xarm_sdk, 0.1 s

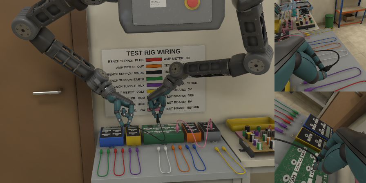R 352 23 109, 0 0 -100, 10 100 0, 0, tips 15 37 124, 16 53 125, 6 45 64, -10 42 57. L 161 164 139, -50 -1 -87, -1 100 0, 0, tips 15 -35 124, 16 -57 125, 7 -45 63, -10 -43 55. Base. Camera -1296 153 610, 97 -3 -23, -4 -100 -4
right.set_servo_cartesian([351.8, 22.5, 109.0, -179.7, -0.1, 174.3])
right.set_gripper_position(0)
right.move_thumb(15.0, 37.2, 124.3)
right.move_index(16.4, 52.7, 125.4)
right.move_middle(6.3, 45.1, 64.1)
right.move_ring(-10.0, 42.2, 56.6)
left.set_servo_cartesian([161.1, 164.3, 138.9, -179.7, -29.9, -179.5])
left.set_gripper_position(4)
left.move_thumb(15.2, -35.4, 124.2)
left.move_index(16.0, -56.7, 125.4)
left.move_middle(6.8, -45.1, 63.2)
left.move_ring(-9.9, -42.9, 55.5)
base.move(0.0, 0.0, 0.0)

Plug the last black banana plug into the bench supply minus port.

right.set_servo_cartesian([351.8, 22.2, 107.9, -179.9, -2.0, 174.3])
right.move_thumb(15.5, 44.4, 122.1)
right.move_index(17.4, 45.3, 122.9)
right.move_middle(6.3, 44.6, 64.4)
right.move_ring(-10.0, 42.3, 56.5)
left.set_servo_cartesian([161.1, 164.0, 138.9, -179.7, -29.9, -179.5])
left.set_gripper_position(0)
left.move_thumb(16.1, -45.1, 121.3)
left.move_index(17.5, -47.6, 122.1)
left.move_middle(6.8, -45.1, 63.1)
left.move_ring(-9.9, -42.1, 56.3)
